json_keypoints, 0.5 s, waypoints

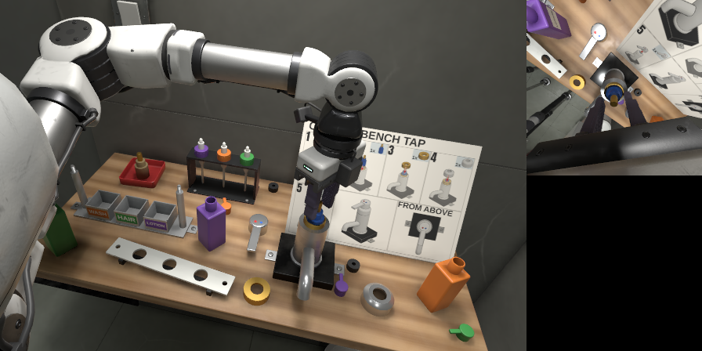R 612 -297 161, 0 1 -100, 83 -56 0, 35. Base. Camera 170 -269 557, 77 13 -62, 22 -97 8
{"arm": {"points": [611.9, -298.0, 281.1, 589.3, -282.1, 161.2, 634.9, -312.8, 161.1]}, "base": [0.0, 0.0, 0.000]}

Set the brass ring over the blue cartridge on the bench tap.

{"arm": {"points": [578.5, -269.5, 338.8, 537.3, -257.9, 218.8, 620.3, -280.1, 218.9]}, "base": [-0.3, -0.2, 0.000]}
